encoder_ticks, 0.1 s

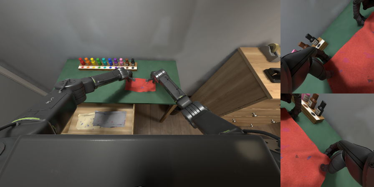R joints 31 10 -38 63 8 -50 30, 601 -100 813, 0 0 -100, 100 10 0, 26, tips 12 20 104, 20 58 105, 5 58 105, -9 34 55, -18 33 50. L joints 55 19 -89 58 32 -37 55, 611 86 813, 0 0 -100, -98 20 0, 27, tips 12 -20 104, 20 -60 105, 5 -60 105, -8 -34 55, -18 -33 50. Torso joints 841. Base. Head 0 62. Camera 118 0 1492, 47 0 -88, 0 -100 0
2395,2161,1611,2764,2143,1481,2386,26,12,20,104,20,58,105,5,58,105,-9,34,55,-18,33,50,2671,2259,1036,2708,2414,1629,2676,27,12,-20,104,20,-60,105,5,-60,105,-8,-34,55,-18,-33,50,841,0,0,2048,2049,2753

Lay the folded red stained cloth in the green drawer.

2389,2164,1611,2772,2139,1480,2389,2,14,37,100,19,49,103,5,50,102,-9,34,52,-17,33,48,2667,2266,1037,2723,2403,1624,2686,22,12,-22,104,20,-57,105,5,-56,105,-9,-34,55,-18,-33,51,841,0,0,2048,2048,2753
